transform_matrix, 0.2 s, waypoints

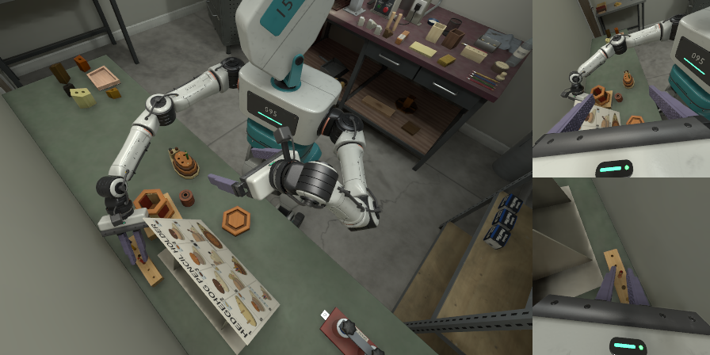R 733 -101 924, 37 44 -82, 77 -64 0, 25. L 435 79 1266, -11 -79 -60, -97 21 -10, 128. Base. Camera 717 319 1789, -48 -26 -84, -56 82 7
right matrix: 0.523 0.768 0.371 0.733 0.627 -0.641 0.443 -0.101 0.577 0.001 -0.816 0.924; gripper: 0.025
left matrix: -0.200 -0.974 -0.109 0.435 -0.574 0.207 -0.792 0.079 0.794 -0.095 -0.601 1.266; gripper: 0.128
base: 0.000 0.000 0.000

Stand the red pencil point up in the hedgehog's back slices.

right matrix: 0.520 0.769 0.372 0.733 0.627 -0.639 0.445 -0.101 0.580 0.002 -0.815 0.924; gripper: 0.003
left matrix: -0.196 -0.973 -0.120 0.434 -0.571 0.213 -0.793 0.078 0.797 -0.087 -0.598 1.266
